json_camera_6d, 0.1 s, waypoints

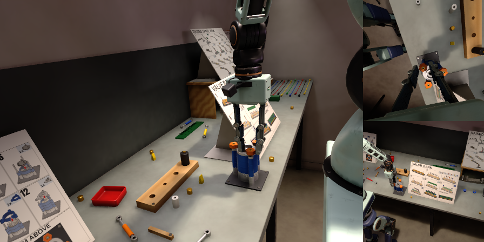R 183 63 638, 11 94 31, -85 -7 51, 34. Base. Camera 411, -12 -94 -31
{"arm": {"position": [0.183, 0.063, 0.638], "rotation": [-0.508, 0.326, -0.798, -0.854, -0.070, 0.515], "gripper": 0.034}, "base": [0.000, 0.000, 0.000]}

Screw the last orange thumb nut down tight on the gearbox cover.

{"arm": {"position": [0.183, 0.062, 0.638], "rotation": [-0.508, 0.321, -0.799, -0.854, -0.069, 0.515], "gripper": 0.010}, "base": [0.000, 0.000, 0.000]}
